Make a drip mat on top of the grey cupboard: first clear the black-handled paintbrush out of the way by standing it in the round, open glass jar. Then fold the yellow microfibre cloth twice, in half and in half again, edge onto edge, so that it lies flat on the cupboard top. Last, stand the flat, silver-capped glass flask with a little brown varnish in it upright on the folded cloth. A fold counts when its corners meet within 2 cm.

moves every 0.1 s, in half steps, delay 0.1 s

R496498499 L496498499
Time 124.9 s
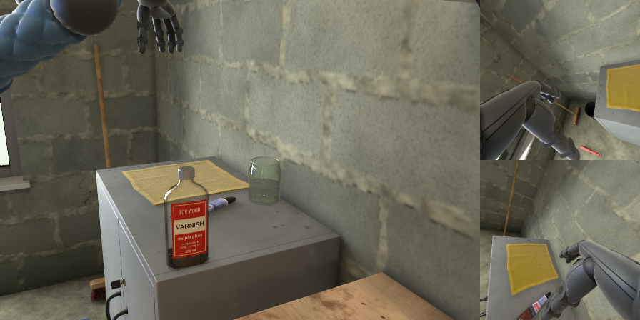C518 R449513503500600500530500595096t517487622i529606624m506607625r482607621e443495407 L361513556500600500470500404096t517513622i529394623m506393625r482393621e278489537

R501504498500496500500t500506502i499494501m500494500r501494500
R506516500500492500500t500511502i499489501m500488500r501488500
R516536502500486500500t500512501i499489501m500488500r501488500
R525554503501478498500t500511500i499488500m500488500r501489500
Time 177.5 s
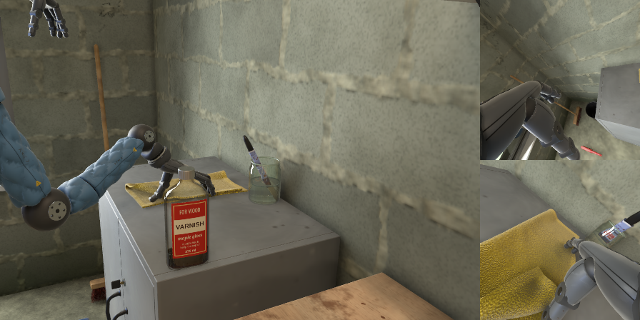C518 R459618524502600501589498546096t518464607i532630607m506632607r480631604e399595447 L361506556500600500470500404096t517513622i529394623m506393625r482393621e277477534

Rt499495494
Rt499495494
R498494499
R498480499t499496494
R497464497t499496495
R493460491498510499500t499499499
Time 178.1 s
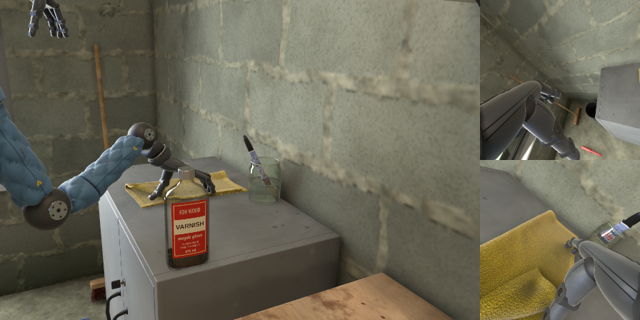C518 R459616524502600501589498546096t517463606i532630607m506631608r480631604e400595448 L361506556500600500470500404096t517513622i529394623m506393625r482393621e277477534

R487466483496520499500t500500499
R480474478496526499500t500501500
R477478475494532498500t501500500e495500507
R479482475494530498500t500499500e508496501
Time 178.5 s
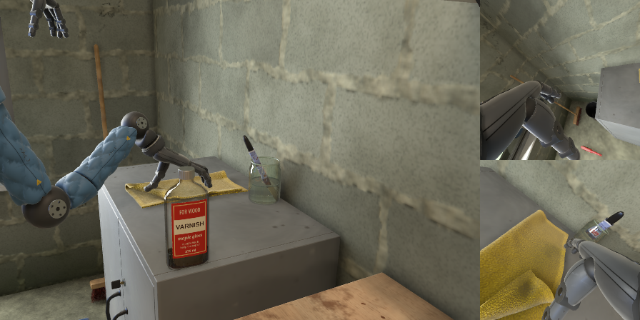C518 R457610520503600498595498531096t517464607i532630607m506631608r479631604e398595450 L361506556500600500470500404096t517513622i529394623m506393625r482393621e277477534

R485484477494526498500t500499499e507496505
R487488483496518499500
R491490490496512499500
R493494495
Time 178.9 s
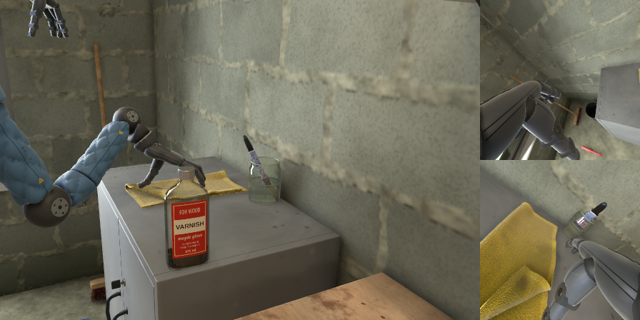C518 R454607516504600494599497514096t517464607i532630607m506631608r479631604e399594450 L361506556500600500470500404096t517513622i529394623m506393625r482393621e277477534

hold
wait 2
Rt500501502i500497503m500499501
Rt500508507i499490510m500494506r500496503
Rt499516512i498484514m500489510r501491508
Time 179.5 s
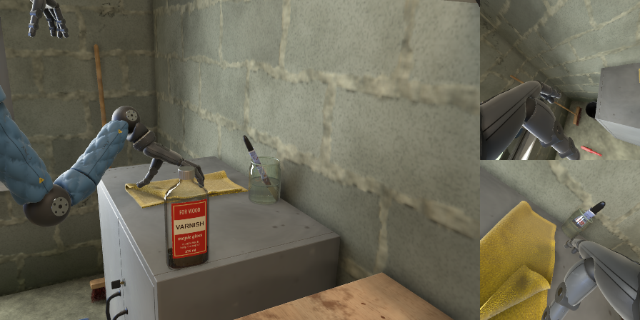C518 R453607516503600493599497513096t517464607i532629607m506631608r479631604e398594451 L361506556500600500470500404096t517513622i529394623m506393625r482393621e277477534

Rt499519512i498480513m500481514r502481514
Rt500515508m500486510r502485511
Rt500509504i499491504m500488507
Rm500493503r501492504
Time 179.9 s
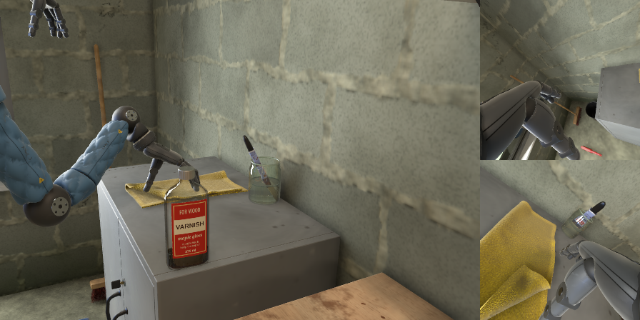C518 R454607516503600493599497513096t517483620i529609622m506614622r481615617e398594451 L361506556500600500470500404096t517513622i529394623m506393625r482393621e277477534

hold
R498498499t500504501i499492501m500495500r501492502
R498502499t500505502i499491502m500494500r501492501
R496506499t500505502i499493501
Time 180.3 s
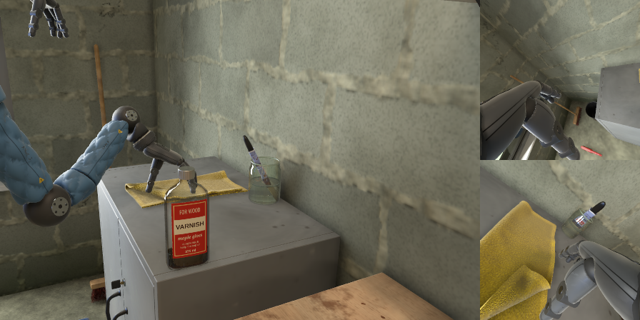C518 R454607516503600493599497513096t517487622i529604624m506606625r482607621e398594451 L361506556500600500470500404096t517513622i529394623m506393625r482393621e277477534

R496508499t500507501i500498500m500495500r501494500
R498506499m500495500
R499506497t500505501i500497500m500498500
R499508497t500501500i500501500m500498500
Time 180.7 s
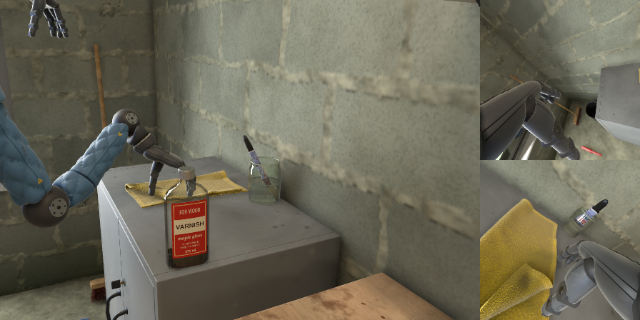C518 R453609516503600493599498513088t517494624i528597625m506601625r483599621e398595450 L361506556500600500470500404096t517513622i529394623m506393625r482393621e277477534

R498506499i500501500
R496504499
Rt500499500
hold
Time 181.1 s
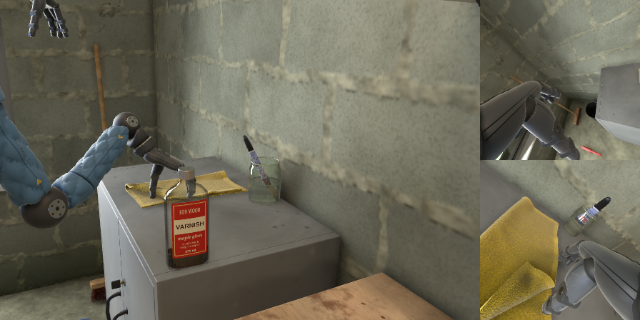C518 R454611516503600493599498513085t517497624i528597625m506598625r483598621e397595450 L361506556500600500470500404096t517513622i529394623m506393625r482393621e277477534

hold
R500508500502496501500
R501518503502494501500
R499514502
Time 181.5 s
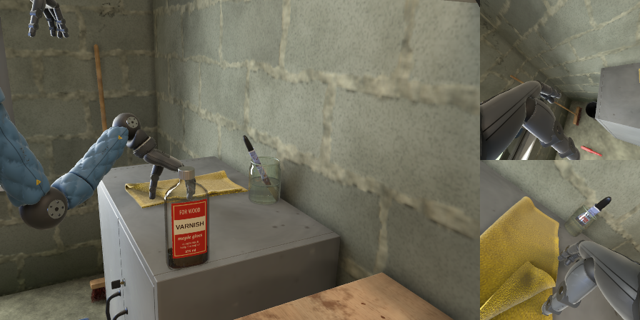C518 R454612516503600494599498514085t517496624i528597625m506598625r483598621e397595449 L361506556500600500470500404096t517513622i529394623m506393625r482393621e277477534

R498502499500498500500
Rt500501500
hold
Rt500497500i500504500m500503500r500503500
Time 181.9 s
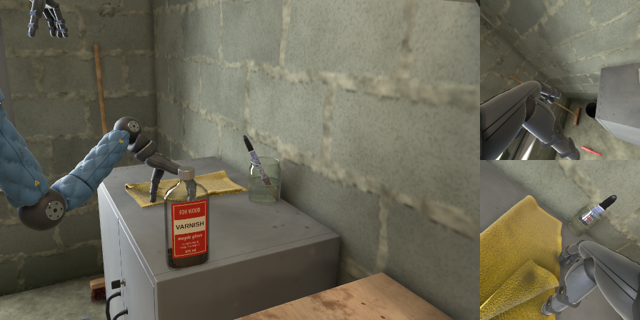C518 R454614516503600494599498516086t517495624i528597625m506598625r483598621e397595448 L361506556500600500470500405096t517513622i529394623m506393625r482393621e277477534

R500500500500498500500t500491498i501509498m500509500r499506500
R502500501t500489497i501510498
R502500501500496500500t500490497i501508497r500505500
R502498501501496498500t500493498i500503499r500504500
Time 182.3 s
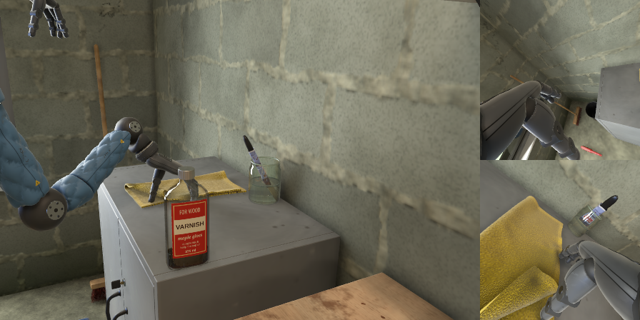C518 R454614516503600494599498517096t517489623i529605623m506605625r482603621e397595448 L361506556500600500470500404096t517513622i529394623m506393625r482393621e277477534

R502496501501496498500i500498501
R502496501
R502498501500498500500t501500500
R502498501500496500500t500503501
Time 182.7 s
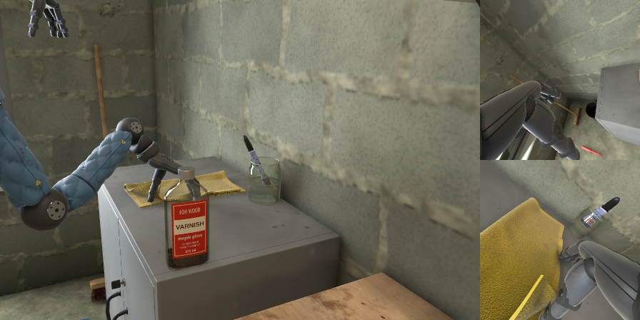C518 R455615517503600494598498520096t517483620i529606623m506607625r482607621e398595448 L361506556500600500470500405096t517513622i529394623m506393625r482393621e277477534

R500496500t500504502
R498496499501500498500t500504502
Rt500504501
hold
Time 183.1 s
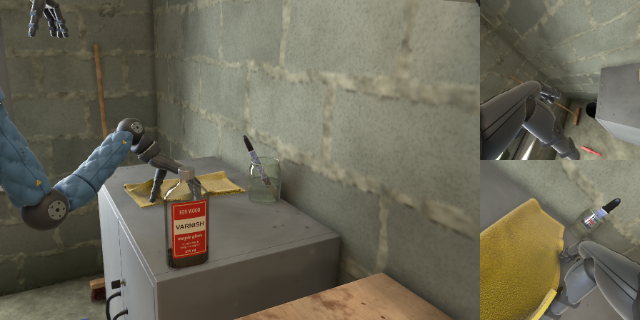C518 R456614517504600495598497521096t517486621i529606623m506607625r482607621e398595448 L361506556500600500470500405096t517513622i529394623m506393625r482393621e277477534

Rt500503501
hold
hold
hold
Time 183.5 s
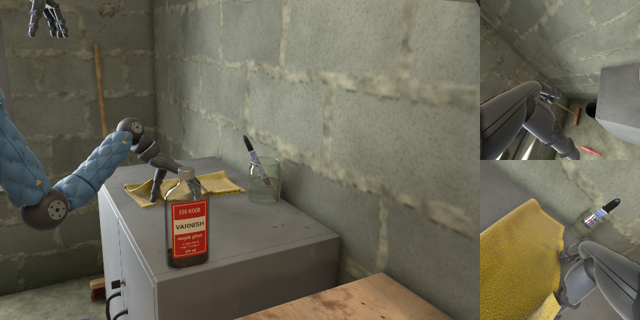C518 R456614517504600495598497521096t517487622i529606623m506607625r482607621e398595448 L361506556500600500470500404096t517513622i529394623m506393625r482393621e277477534

hold
hold
Rt500501500
hold
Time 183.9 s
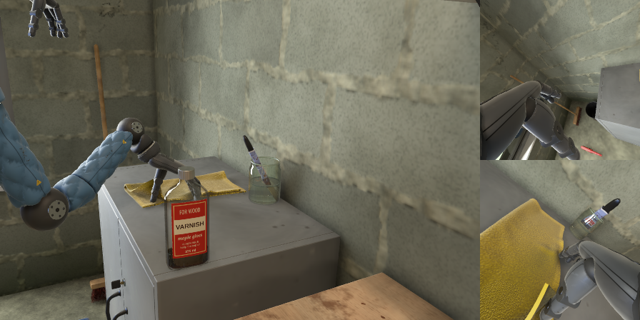C518 R456614517504600495598497521096t517488622i529606623m506607625r482607621e398595448 L361506556500600500470500404096t517513622i529394623m506393625r482393621e277477534

hold
hold
Rt501502500
hold
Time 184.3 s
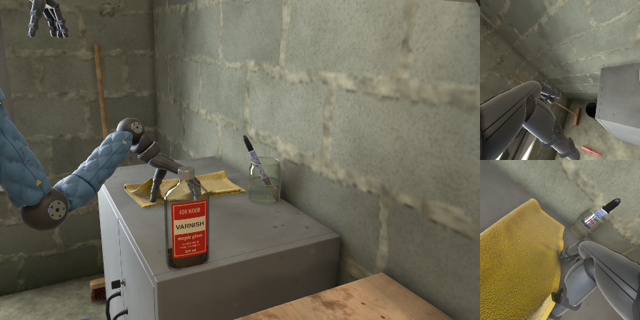C518 R456614517504600495598497521096t517487622i529606623m506607625r482607621e398595448 L361506556500600500470500404096t517513622i529394623m506393625r482393621e277477534

Rt501503500
hold
Rt500503501
Rt500503501
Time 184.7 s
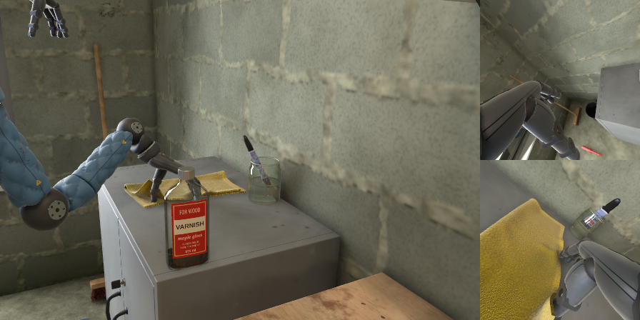C518 R456614517504600495598497521096t517490622i529606623m506607625r482607621e398595448 L361506556500600500470500405096t517513622i529394623m506393625r482393621e277477534

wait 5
Rt500501500
hold
hold
hold
hold
Rt501501501
hold
hold
Rt500501500
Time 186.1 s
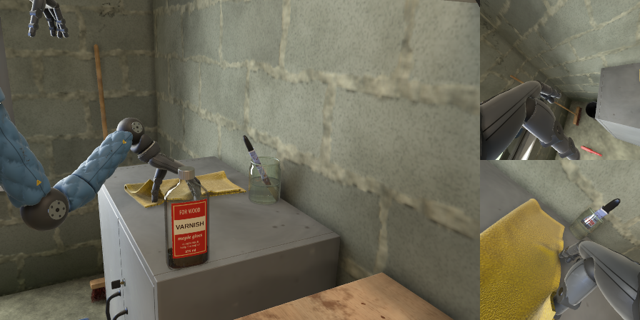C518 R456614517504600495598497521096t518491622i529606623m506607625r482607621e398595448 L361506556500600500470500404096t517513622i529394623m506393625r482393621e277477534

hold
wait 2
R501488492
R504478484
R510474474t500498500
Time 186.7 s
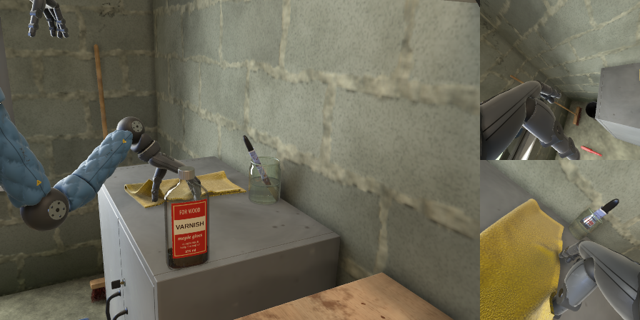C518 R456613516504600495598497521096t518492622i529606623m506607625r482607621e398595448 L361506556500600500470500404096t517513622i529394623m506393625r482393621e277477534

R513474464t500496500
R514466467t499496499
R513458475
R510460484t500499500
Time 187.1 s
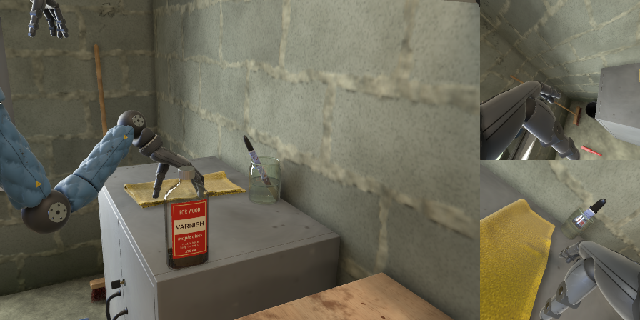C518 R459607510504600495598497521096t517488622i529606623m506607625r482607621e401595444 L361506556500600500470500405096t517513622i529394623m506393625r482393621e277477534

R505470491t500499500
R501482496
hold
hold
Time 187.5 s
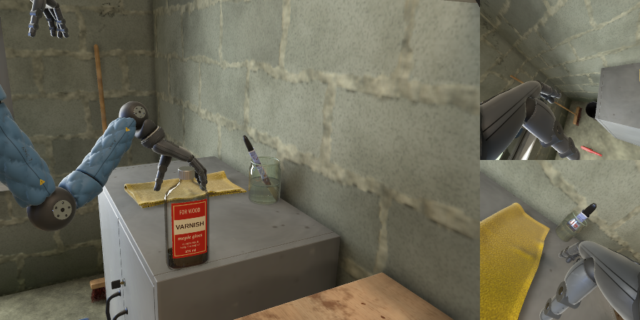C518 R461602508504600495598497521096t517487622i529606623m506607625r482607621e403594445 L361506556500600500470500405096t517513622i529394623m506393625r482393621e277477534

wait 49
Rt500503501i500499500r500499500
R497498501500498500500t500512502i499494502m500494500r501493500
R498498506t500517501i499489501m500488500r501488500
R499498508503496499500t500515501i499485501m500488500r501488500
R500500511503494497500t500511500m500488500r501488500
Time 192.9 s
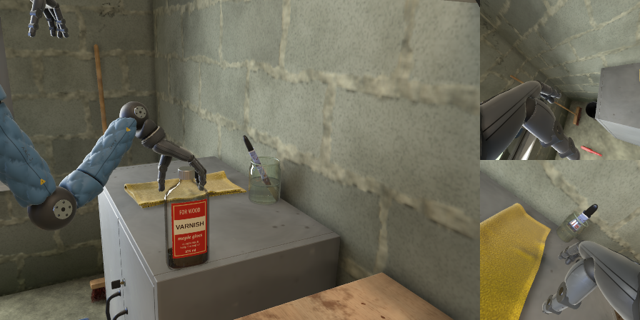C518 R461602509504600495597497522080t517501624i528597625m506598625r483598621e403593445 L361506556500600500470500404096t517513622i529394623m506393625r482393621e277477534

R500502511503494497500t500511500i499490500m500488500r501487500
R500500513503494497500t500513500i499489500m500488500r501488500
R498500512501494498500t500513500i499489500m500488500r501488500
R500502513501494498500t500510500i499490500m500488500r501488500
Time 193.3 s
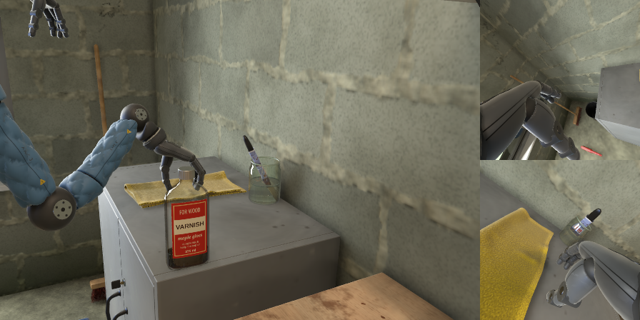C518 R462603512506600497596495527052t517515624i527583625m506584625r484582621e403594445 L361506556500600500470500404096t517513622i529394623m506393625r482393621e277477534

R500502513503494497500t500509500i499488500m500488500r501488500
R500500513503494497500t500508500i499487500m500488500r501488500
R500500511503494497500t500509500i499487500m500488500r501488500
R500500513503494497500t500502499i500497499m500499499r501494500
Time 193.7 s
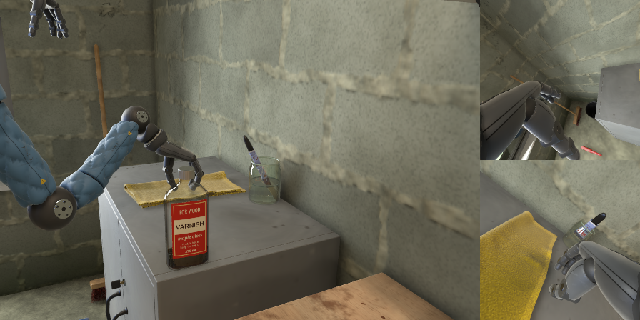C518 R462604515508600499595493531026t517526624i525568625m506569625r486568621e403593445 L361506556500600500470500404096t517513622i529394623m506393625r482393621e277477534

R500502513503494499500t501513496i499492497m500496498r500496500
R500502513503494499500t500503500i500497500m500496500
R500502513503494497500t500506499i500495499m500497500
R500500513503494497500t501513496i499492498m500496499
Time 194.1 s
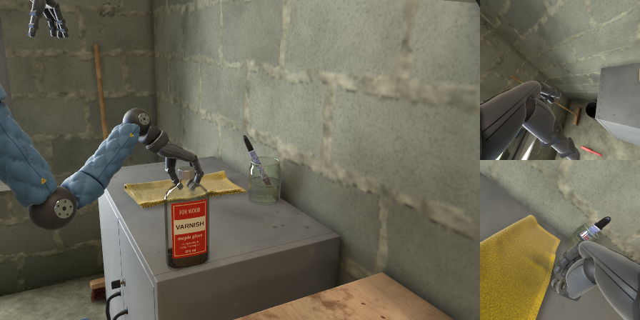C518 R463605519509600501593491535012t517534623i525561624m506563624r486562621e404593446 L361506556500600500470500404096t517513622i529394623m506393625r482393621e277477534

R498500512503494497500t500498500i500501500m500501500
R500500513503494497500t500504499i500498500m500498500e510498497
R500502511501494498500t499492503i500505502m500500501e510498497
R500502511503494499500t500499500i500501500
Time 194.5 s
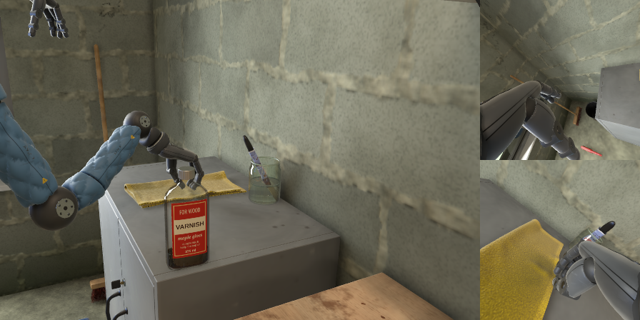C518 R463606522511599503591488539005t517538621i525558624m506562624r486562621e404593445 L361506556500600500470500404096t517513622i529394623m506393625r482393621e277477534

R500502513503494497500t501507498i500496499m500498499
R498502512503494497500t500497501i500501500m500500501
R498502510503494499500i500502501m500500501
R499504508503496499500
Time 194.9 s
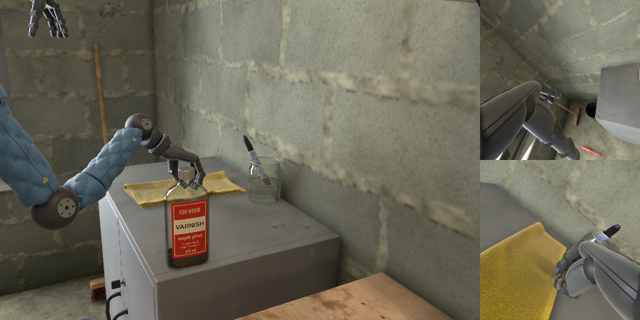C518 R464608525512599506589486543005t518538622i525558624m506561624r486562621e405593445 L361506556500600500470500405096t517513622i529394623m506393625r482393621e277477534

R501504504501498498500
R497506501501498498500
R497506501
R496506499
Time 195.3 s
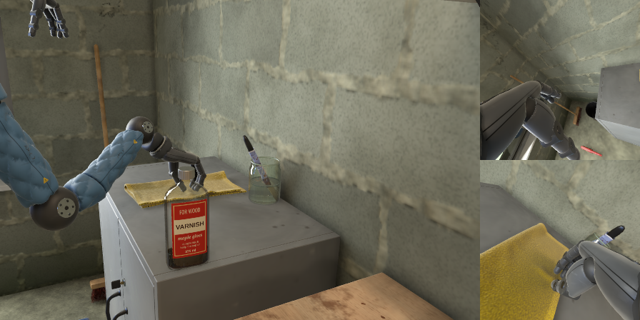C518 R464609526513599507588485545011t517533623i525561625m506561625r486562621e405593445 L361506556500600500470500405096t517513622i529394623m506393625r482393621e277477534

hold
hold
hold
R498508499
R499518497
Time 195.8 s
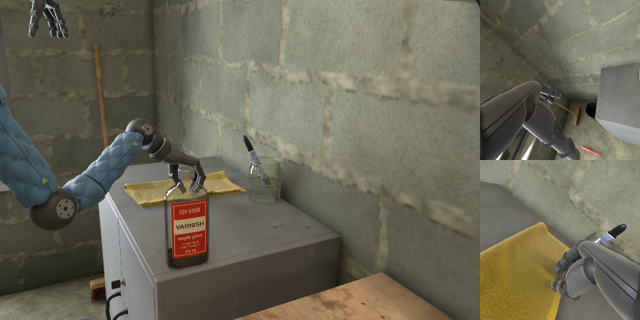C518 R464610526513599507588485545011t517533623i525561625m506561625r486562621e404593444 L361506556500600500470500404096t517513622i529394623m506393625r482393621e277477534

R499512497
hold
hold
hold
R500498500499500502500t499493500i501506500m500505499r500505500
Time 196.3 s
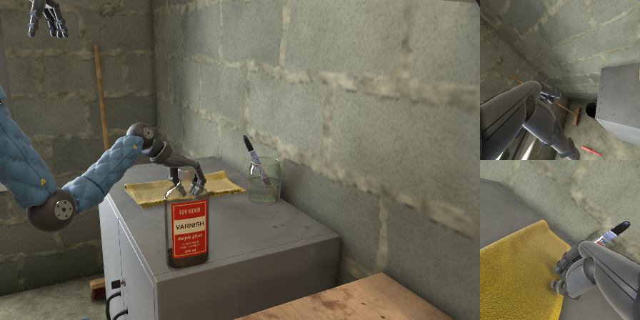C518 R464613526513599507588485545011t517533623i525561625m506561625r486562621e404594444 L361506556500600500470500404096t517513622i529394623m506393625r482393621e277477534

R504498501499500504500t499485500i501511500m500511499r499509500
R506498502497500503500t500478500i501516500m500516500r499515500
R504498501497500503500t500472499i502517500m500518500
R501498503499500504500t501469497i502518500m500517500r499515500
